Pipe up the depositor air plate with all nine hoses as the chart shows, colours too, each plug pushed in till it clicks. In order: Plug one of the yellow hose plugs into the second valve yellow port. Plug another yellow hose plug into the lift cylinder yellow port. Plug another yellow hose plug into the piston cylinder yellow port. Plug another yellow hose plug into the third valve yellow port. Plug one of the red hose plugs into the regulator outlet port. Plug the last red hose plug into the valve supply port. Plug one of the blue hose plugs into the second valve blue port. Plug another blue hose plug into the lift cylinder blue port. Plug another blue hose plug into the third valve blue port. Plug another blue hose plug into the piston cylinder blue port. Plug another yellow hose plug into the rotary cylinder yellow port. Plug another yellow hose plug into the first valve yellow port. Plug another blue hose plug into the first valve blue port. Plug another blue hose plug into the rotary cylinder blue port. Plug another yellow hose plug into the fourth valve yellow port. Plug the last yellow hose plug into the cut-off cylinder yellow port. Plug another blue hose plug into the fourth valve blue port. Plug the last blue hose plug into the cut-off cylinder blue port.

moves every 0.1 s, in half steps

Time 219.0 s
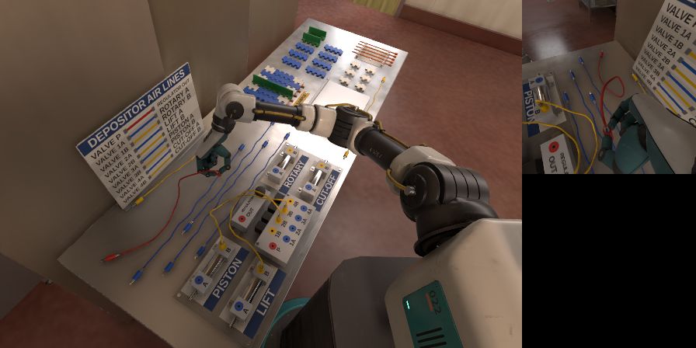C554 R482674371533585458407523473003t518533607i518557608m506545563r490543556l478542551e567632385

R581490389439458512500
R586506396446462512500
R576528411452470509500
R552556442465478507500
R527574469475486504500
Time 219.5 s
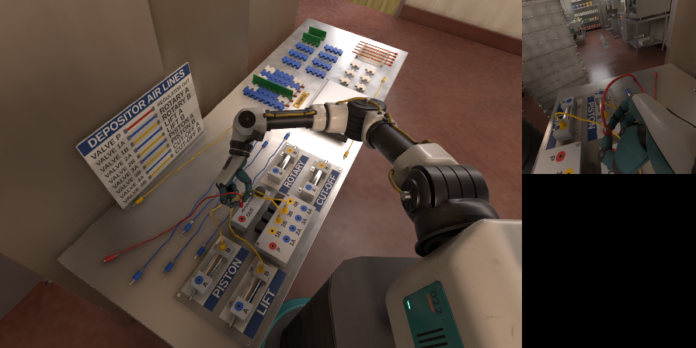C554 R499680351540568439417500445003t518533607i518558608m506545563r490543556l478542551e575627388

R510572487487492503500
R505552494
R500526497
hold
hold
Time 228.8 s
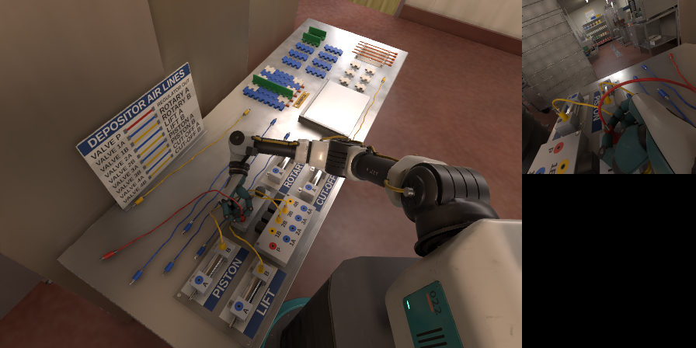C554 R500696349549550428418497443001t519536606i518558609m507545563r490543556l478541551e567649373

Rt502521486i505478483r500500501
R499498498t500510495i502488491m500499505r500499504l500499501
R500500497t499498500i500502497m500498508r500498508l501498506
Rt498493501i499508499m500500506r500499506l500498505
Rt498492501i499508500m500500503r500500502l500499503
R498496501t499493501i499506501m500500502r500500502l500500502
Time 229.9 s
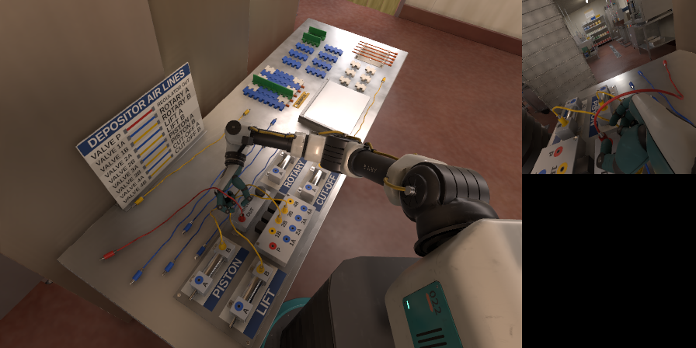C554 R496688354548550428418497443012t517528607i518566608m506544574r490541566l478539559e564646376

R474386525515536496500
R457400526519550493500
R435426527522558493500
R415456530524564492500
R408474528524564492500
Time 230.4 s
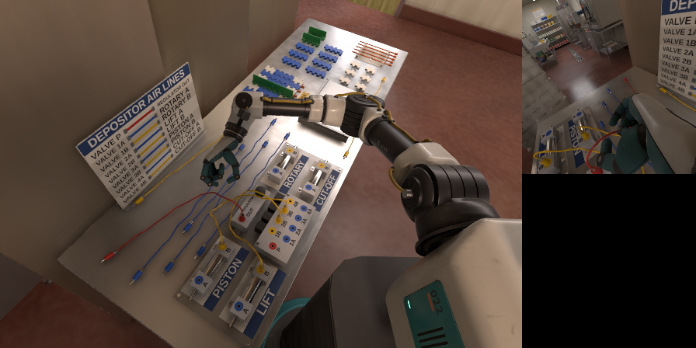C554 R483669361522560423403508478011t517528607i518566608m506544574r490540566l479539559e573623390

R407488524522560493500
R408494518521556494500
R431494505519550495500
R467492487516542495500
R494492479512528496500
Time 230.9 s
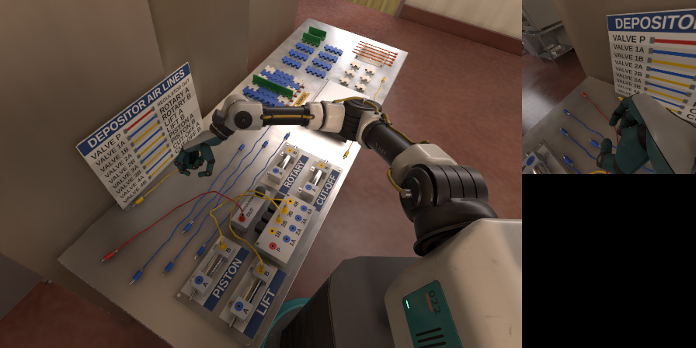C554 R465667365494571430403514522011t517528607i518566608m506544574r490540566l479539559e573626388

R504496482506514498500
hold
hold
R499498498
hold
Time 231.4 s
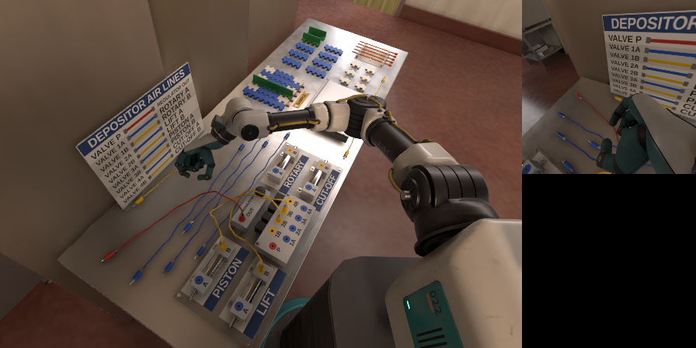C554 R465667363491573432405514528011t517528607i518566608m506544574r490540566l479539559e575625389

hold
hold
R499496496
hold
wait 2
B500500502
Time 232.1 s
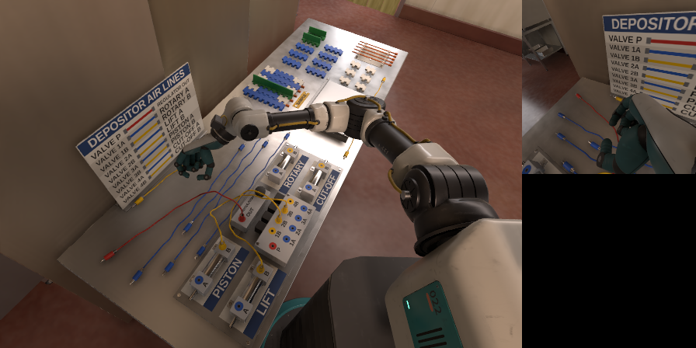C554 R465667363491573432405514528011t517528607i518566608m506544574r490540566l479539559e574626389

B500500512
B500500529
R500498497 B501500547
B501499558
B501499562
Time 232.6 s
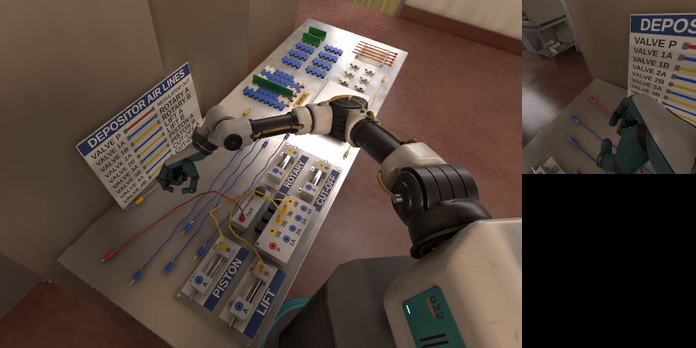C554 R456667351497573432403514519011t517528607i518566608m506544574r490540566l479539559e560625387

B500499559
B500500547
B500500531
hold
hold
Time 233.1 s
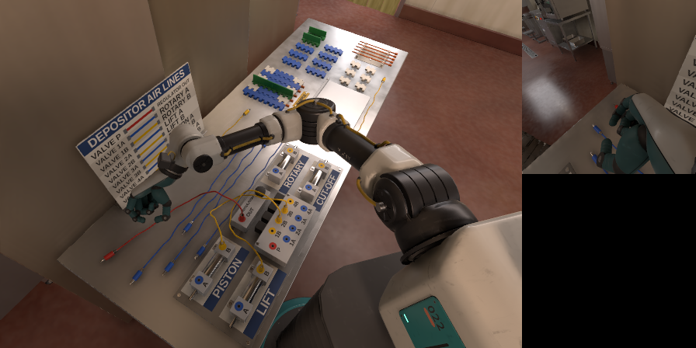C554 R444667329509573432401514503011t517528607i518566608m506544574r490540566l479539559e543625383

hold
hold
hold
hold
R477516497506514500500
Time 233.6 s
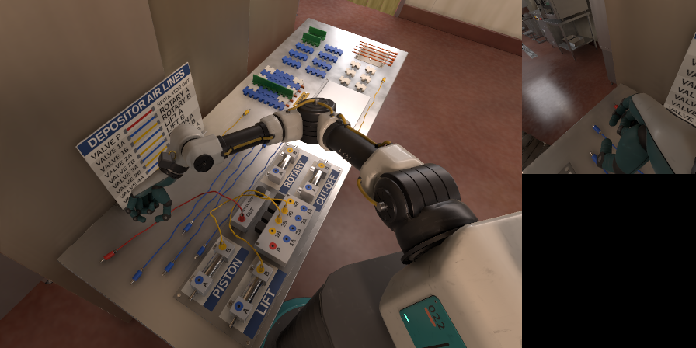C554 R444667330508573432401514503011t517528607i518566608m506544574r490540566l479539559e543625383

R450536495513528499500
R433552489517542499500
R430550488522550500500
R430548488523556499500
R430548488525560498500
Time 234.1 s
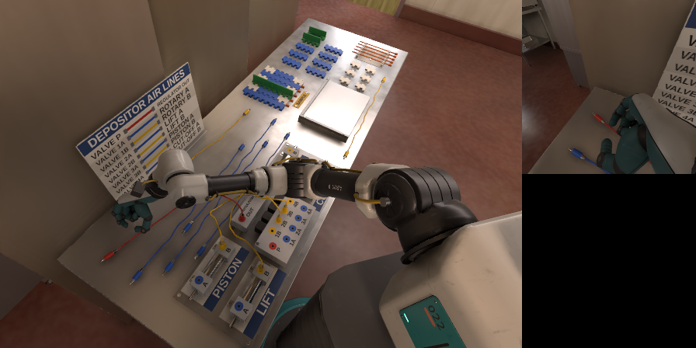C554 R427679330486582445409512540011t517528607i518566608m506544574r490540566l479539559e537655359

R432550488525562498500
R434562489528564499500
R439578489528564499500
R458586487523552499500
R479582487515534500500
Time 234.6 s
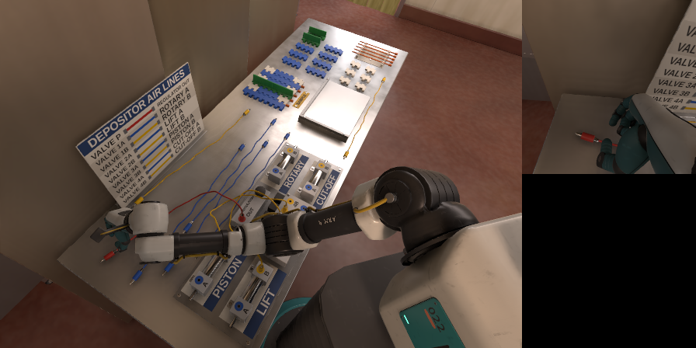C554 R413696328469591472437502578011t517528607i518566608m506544574r490540566l479539559e525665323

R495556493509516501500
R501528497
hold
hold
hold
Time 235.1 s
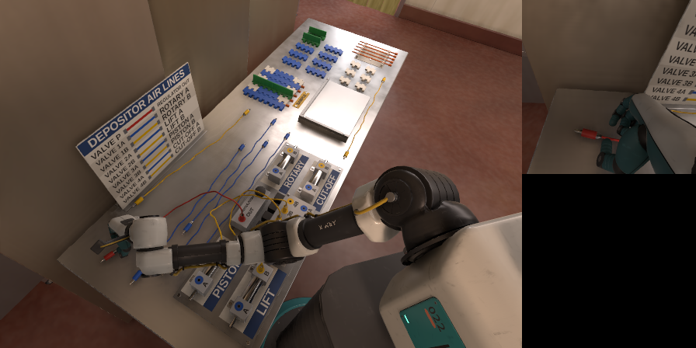C554 R413702328467591476441500581011t517528607i518566608m506544574r490540566l479539559e524665318

R481512482500486500500
R465530469500474500500
R469542472500474500500
R487540486501486502500
R501524497
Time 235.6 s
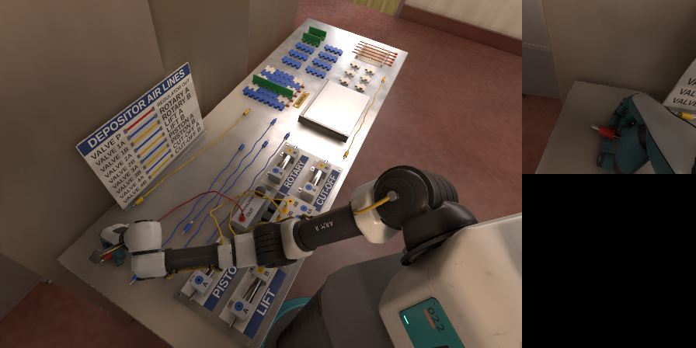C554 R407710324471591472430500572011t517529606i518566608m506544574r490540566l479539559e520663316

hold
hold
R504504500
Rt499499501
hold
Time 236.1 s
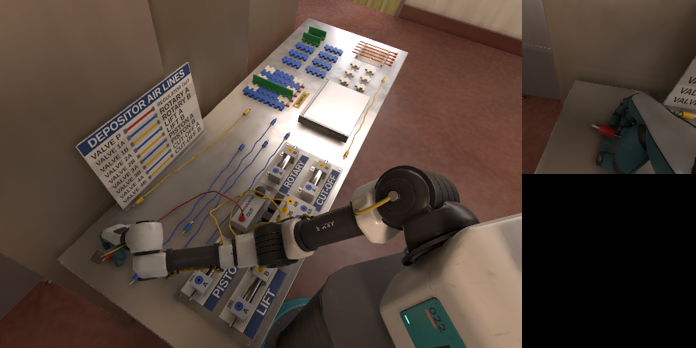C554 R407710324470591472430499571011t518529606i518566607m506544574r490540566l479539559e520663316

Rt499498501
hold
Rt498498501i499500501
Rt499504501i500496501
hold
Ri501495500
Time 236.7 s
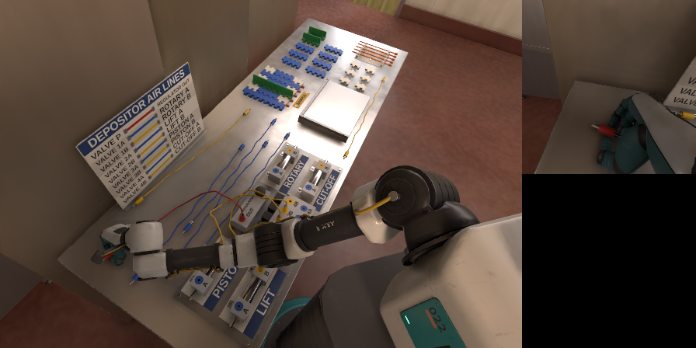C554 R408710324470591472430499571006t518532606i518562608m506544574r490540566l479539559e520663316

Ri501495500
Rt499502500i500495500
Rt499498500i500495500
Rt500501499i501498499
Rt500505497i501495496m500500497r500500497l500500498
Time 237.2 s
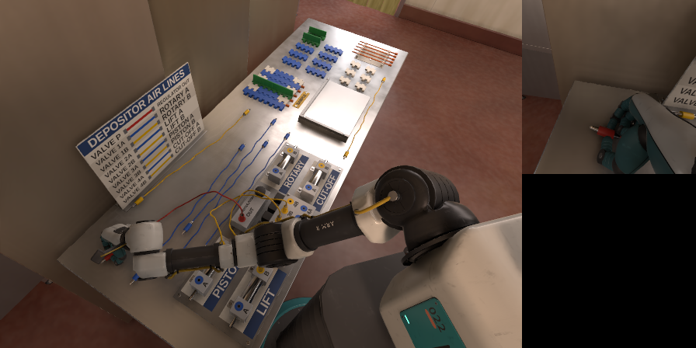C554 R407710324470591472430499571004t518532606i519558607m506544574r490540566l479539559e520663316

Rt500509496i501493496
Rm500500497r500500497l501500497
R504498498t500508497i501492497m500500497r500500497
R504490498m500500497r500500497l501500498
R504472498m500500497r500500497l500500498
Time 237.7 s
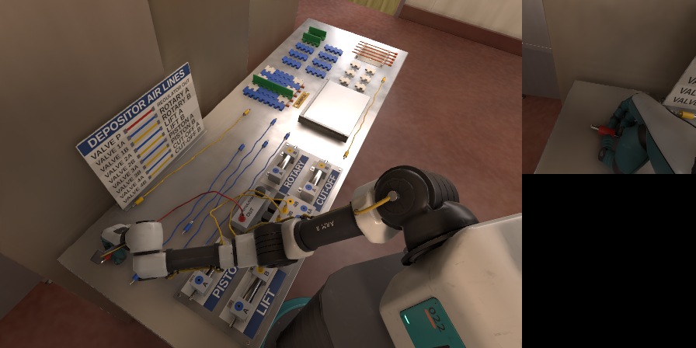C554 R408710324471591472430500572001t518534606i518557608m507544569r490540561l479539555e520663316

R504450498503498501500t500506497i501493496m500500497r500500497l500500498
R507424497509488507500t500503499i501495498m500500497l500500498
R516408491520474517500t500502499i501496498m500500497r500501498l500501498
R529404486530460524500
R541414478535454531500t500504498i501495497m500501498l500501499
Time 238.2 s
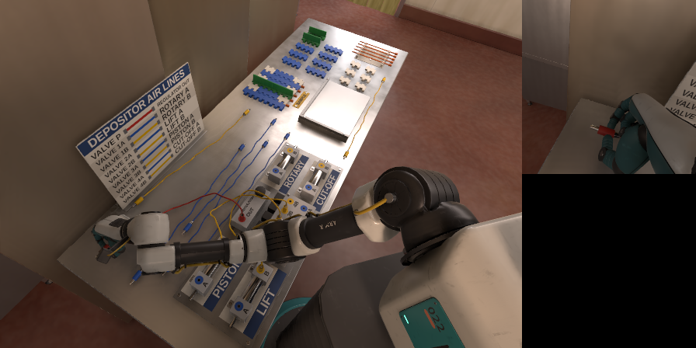C554 R411692322465591479420482557002t518534606i519558608m507544564r491541558l479540552e526666320

R550430474537452532500t501505498i501494497r499501499l500501499
R554442473537452532500t501506497i501493496
R556448472537452532500t501507496r499501499l500501499
R557452471537452532500t501508496i502492496r500501499
R560456468536452533500i502491495m500500499
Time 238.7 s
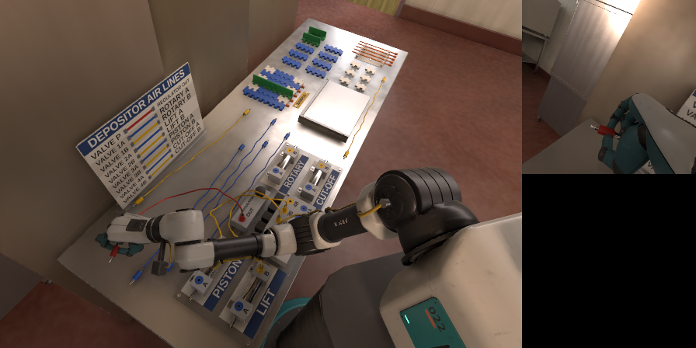C554 R423679317448585490415449513002t518534606i519557608m507545563r490542556l478542551e543673327

R561458470537452532500t501509496i502490495r500502499
R565456468537450532500
R567454467537450532500
R568450467534454529500
R568446467531460526500
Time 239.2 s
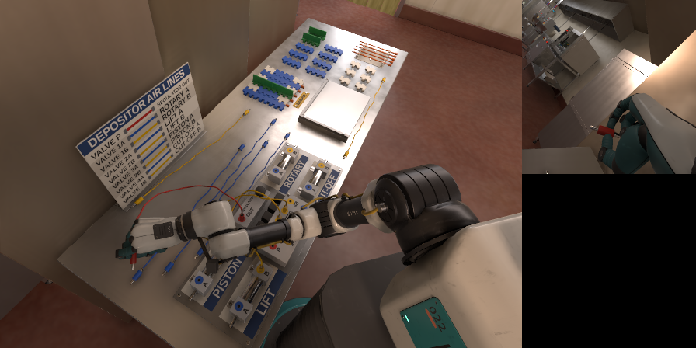C554 R437668310431572490434433465002t518534606i520557608m507545562r490543556l478542551e559672340

R556454472521470519500
R530472483511482511500
R508490492
Rt500506497i500493497
Rt500504498i499496498
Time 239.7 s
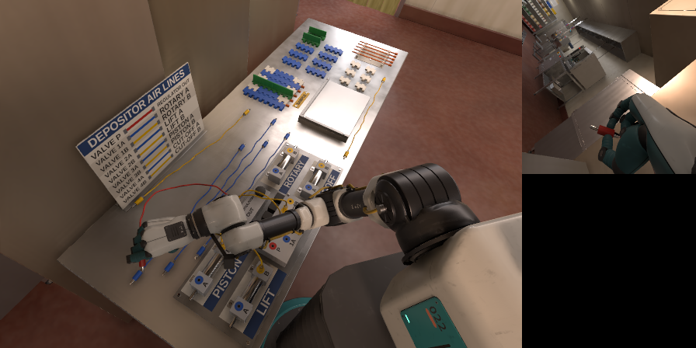C554 R443663307428568488444432453002t518534606i519557608m507545562r490543556l478542551e563669347

Rm500500501
hold
Rr500499501
R500500500
hold
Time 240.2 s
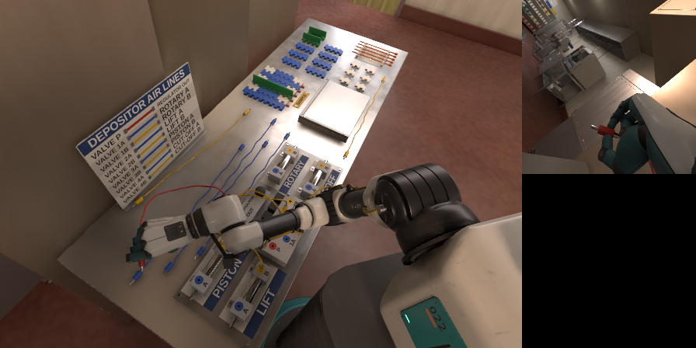C554 R442663307428568488443432454002t518534606i518558608m507545563r490542556l478542551e563669348

hold
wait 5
B498501494
B496503481
B492505465
R505494496 B489507452
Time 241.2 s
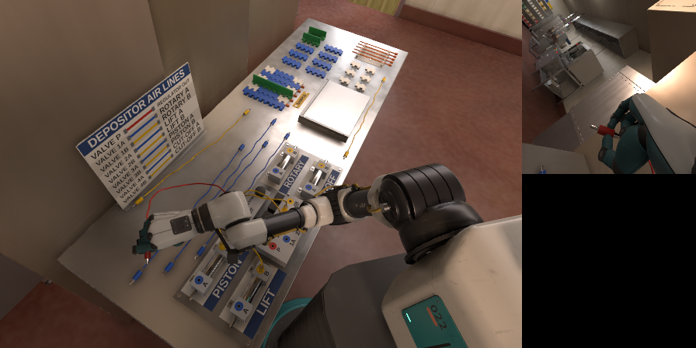C554 R446664314428568491441432456002t518534606i518558608m507545563r490542557l478542551e569669348

B486510440
B485511431
B484512426
B483512423
B483513424
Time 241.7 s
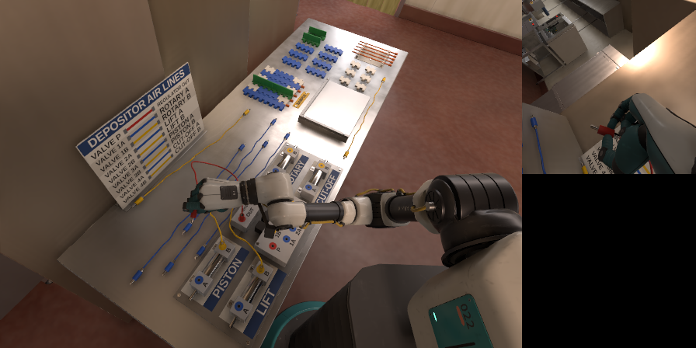C554 R470664341427568509432432472002t518534606i518558608m507545563r490542557l478542551e598669345

B484511429
B486510437
B488508448
B491506461
B495504476
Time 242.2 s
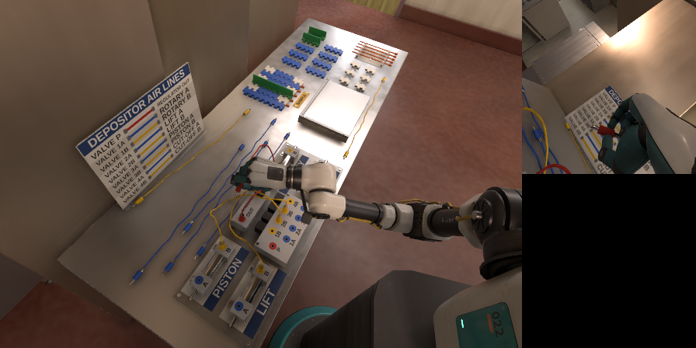C554 R496663359431568524428432487002t518534606i518558608m507545563r490542557l478542551e621669337

hold
hold
hold
hold
hold
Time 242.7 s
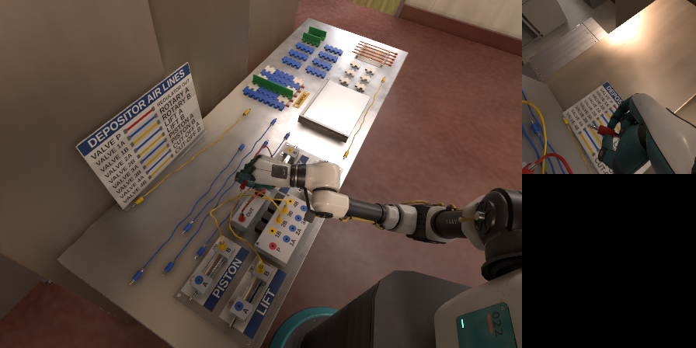C554 R498664361431568525428432488002t518534606i518558608m507545563r490542557l478542551e623669336

hold
hold
hold
hold
Rt500503499i501494497l500500501
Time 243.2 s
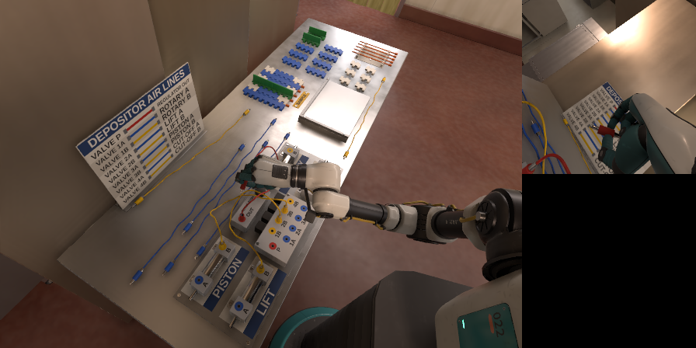C554 R498664361431568525428432488002t518534606i518558608m507545563r490542557l478542551e623669336

hold
R510518487513490493500
R522546474531476483500
R536562459545460477500
R540554450550452478500t500505498
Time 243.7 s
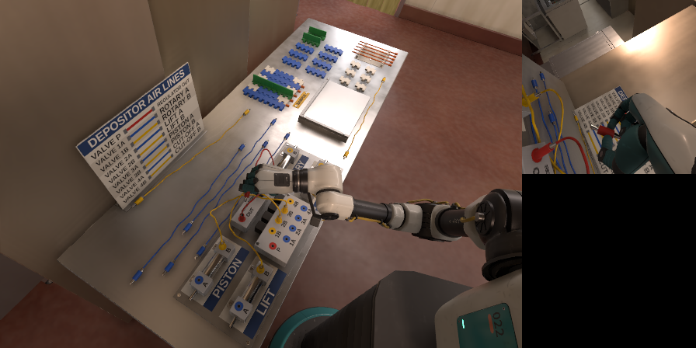C554 R502671357434570528425442468003t518533607i518557608m507545563r490542557l478542552e627667338

R541536443552446482500t500506497i501493496r500501499l501500499
R539520442550442488500t501507497
R538506441548438494500t501508496i502492495
R536498442546436500500t501509496i502491495m500500499
R536490442542438507500
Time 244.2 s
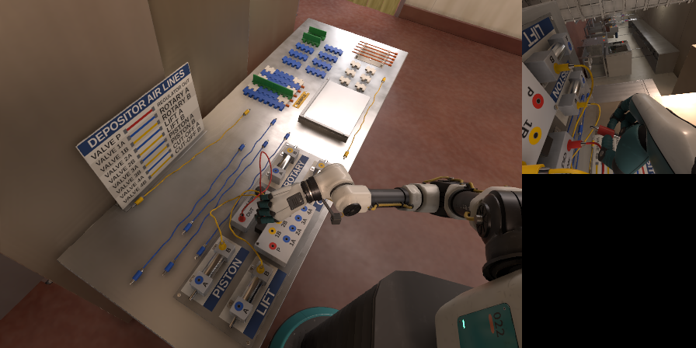C554 R511676344428565524448471420002t518534606i519557608m507545563r490543556l479542551e636655351

R535482444540438513500t501509496
R533480447532444517500
R527486455524452518500
R523492460518460519500
R517510471517464521500
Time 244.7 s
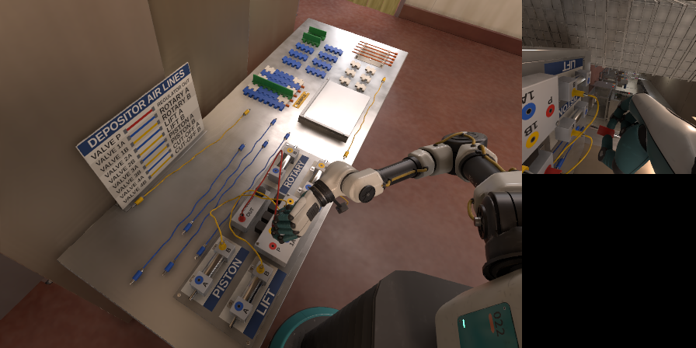C554 R518673333413550505489490401002t518534606i519557608m507545562r490543556l479542551e637630370

R511540483514468521500
R503564490511472521500
R500564490506480515500
R499554492
R498532496
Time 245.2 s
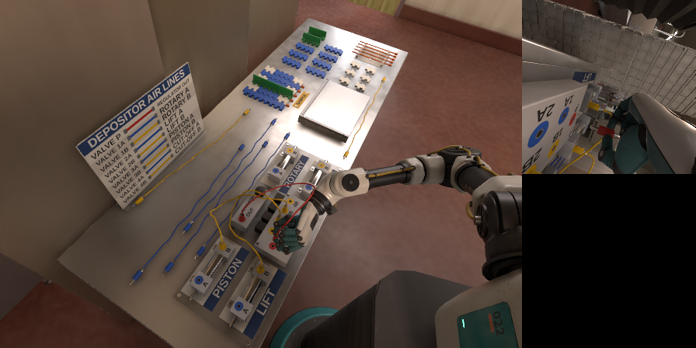C554 R520684330408538491508498400002t518534606i519557608m507545562r490543556l479542551e637642363

R497514498t500507497i501493497
Rt500504498i500495498
Rm500500501
Rt500505498
hold
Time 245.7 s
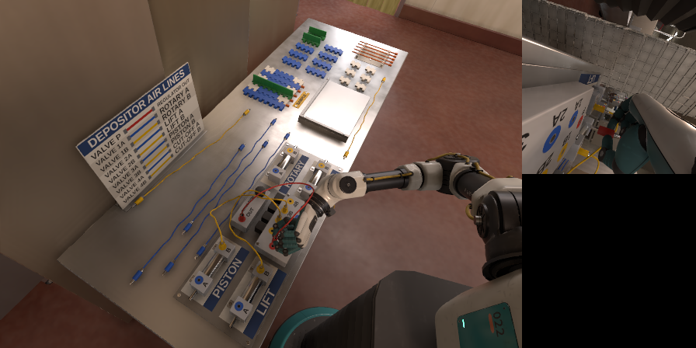C554 R520686330408538491509498400002t518534607i518557608m507545563r490543556l479542551e637645361

R497502498498500499500
R497508498494500498500
R497514498494500498500
R497516498496500499500
R497516498
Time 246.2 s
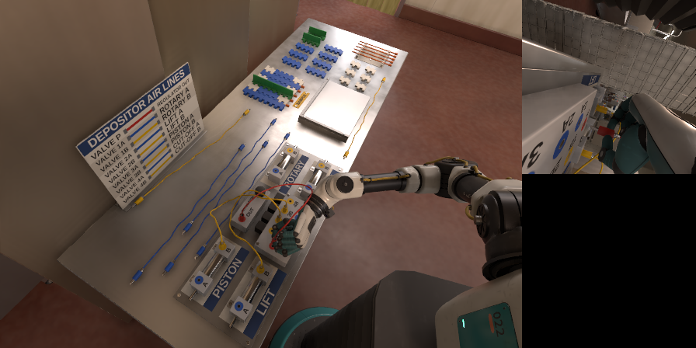C554 R520689330408539490509495400003t518533607i518557608m507545563r490543556l479542551e637647359

R497514498
R498512499
R500508497
R500506497
hold
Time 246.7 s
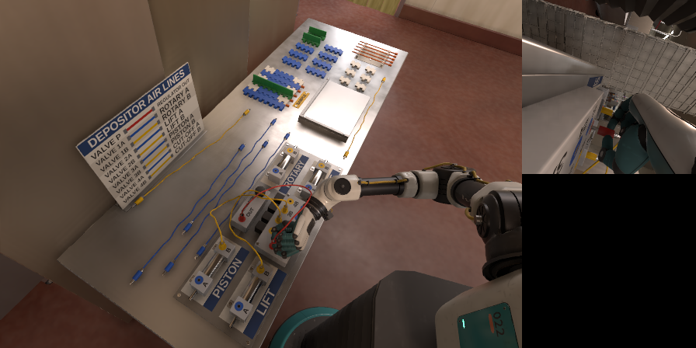C554 R520692330408538490509495401002t518533607i518557608m507545563r490543556l479542551e637650356

hold
Ri501494497l500500501
Rt501506497i501493497
Rt501509495i502491495
R496506499500500497500t502516492i503485491m500500501r500499501
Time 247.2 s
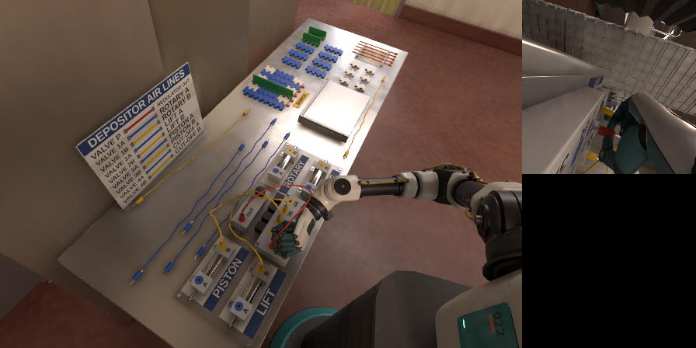C554 R520692330408539490509495401002t517534606i518557608m507545563r490543556l478542552e637650356

R496512499496500495500t503523486i505479485
R498518503494500495500t504524484i505477483
R500520507491500496500t504524484m500500499r500501499
R495516506l500500499
R494514501496500499500
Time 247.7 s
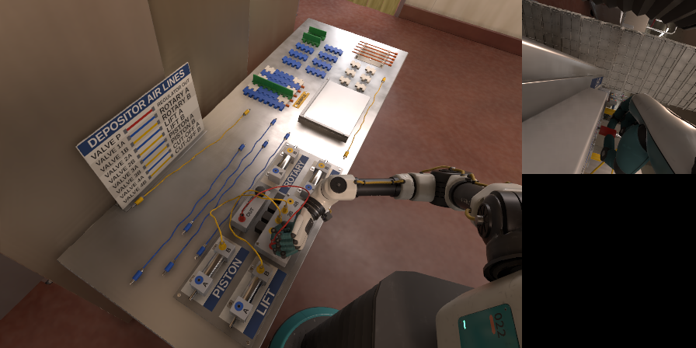C554 R519694330409540488509490401000t516535606i518557608m507545563r490543556l478542552e635652355

R498514496498500499500
R502514497498500499500
R506514499
R506514505
R501514508
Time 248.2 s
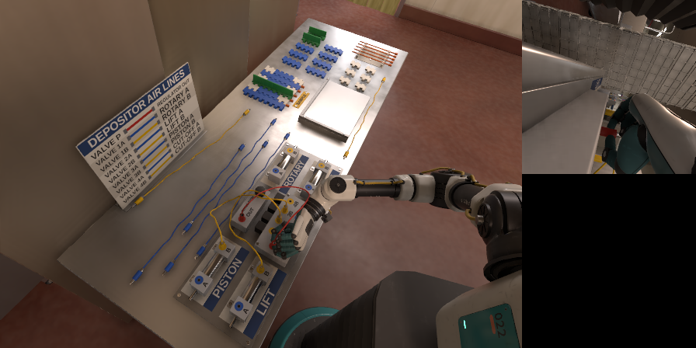C554 R520695330409540487509489401000t514536606i518557608m507545563r490543556l478542551e635653354

R497512508
R495510504
R494514501
R497516500
R502518501
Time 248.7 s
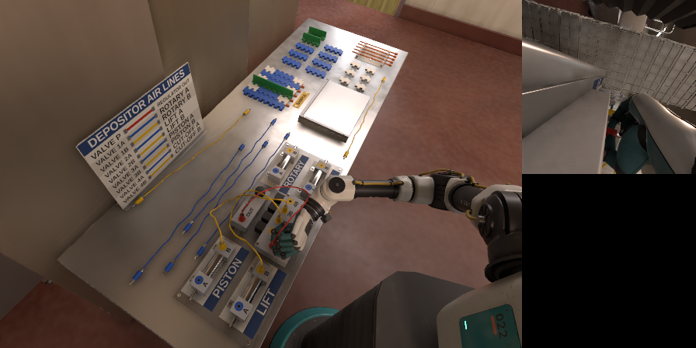C554 R520696330409540487509488401000t514536606i518557608m507545563r490543556l478542551e635654353

R500510500506500499500
R500502497508500499500
R498500496508500499500
hold
hold
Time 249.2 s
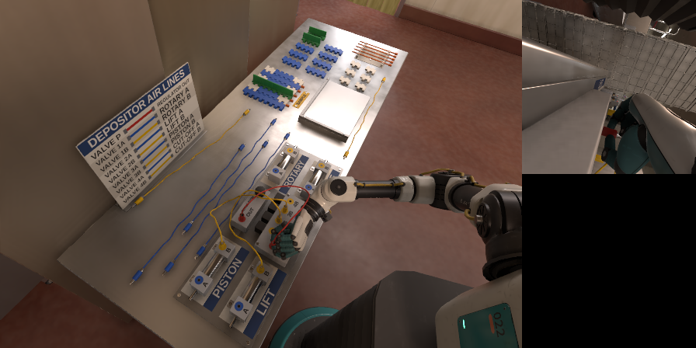C554 R520696330409541489509492401000t514536606i518557608m507545563r490543556l478542551e635653353

hold
R498498499
R498494499
hold
hold
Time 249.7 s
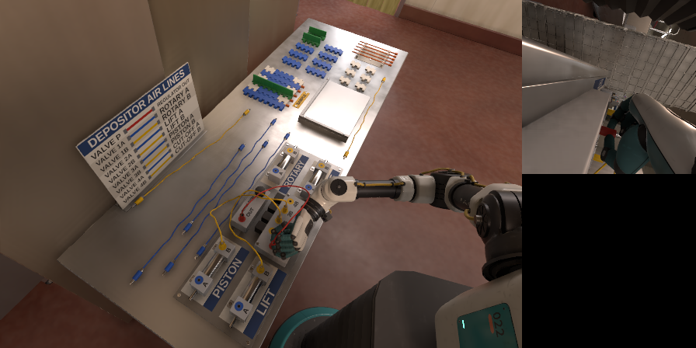C554 R520695330409541489509492401000t515536606i519557608m507545563r490543556l478542551e636653354

hold
R498498499t505522486i505478484l500500501
R498500499t503511495i502489492m500499504r499500503
Rt503499500i500503498m500500506r500496506l500499504
Rt502493501i499509500m500498508r500496507l501498505
Rt502492501i499509500m500500504r500498506
R500496497t501493500m500500502r500501503
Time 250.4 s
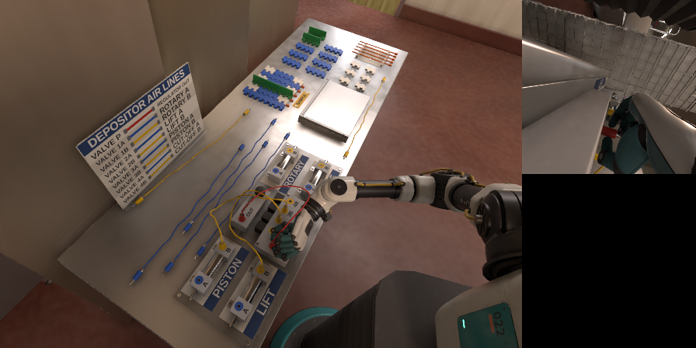C554 R520696330409541489509492401009t517529607i518565608m507543571r490539564l478540556e636653354

R516484499t500498500i500501500m500501503r500500502l500500502
R530468500t500501500r500500502
R517434501500502497500l500500502
R487406500498506499500
R458398508497516498500
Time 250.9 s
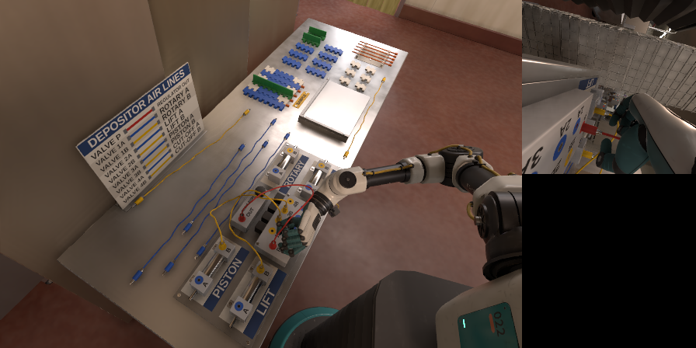C554 R522685331410542490507492401012t518528607i518566608m507544574r490540566l478540559e637638366

R444412520495526496500l501499501
R441426535494534495500
R445446556494540495500
R449462574494544495500
R457476586492546494500
